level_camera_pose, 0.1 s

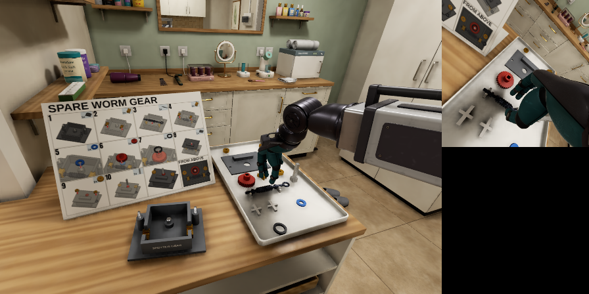R 155 390 518, 7 98 -19, -32 21 93, 30, tips 15 25 122, 24 70 123, 6 71 123, -8 31 78, -18 32 70. Base. Camera 1297, 2 50 87, 100 -4 0
R539598379507598481468521593030t500500500i500500500m500500500r500500500l500500500 B500500500

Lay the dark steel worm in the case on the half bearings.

R539604379507598481468520593030i500501500r500499499
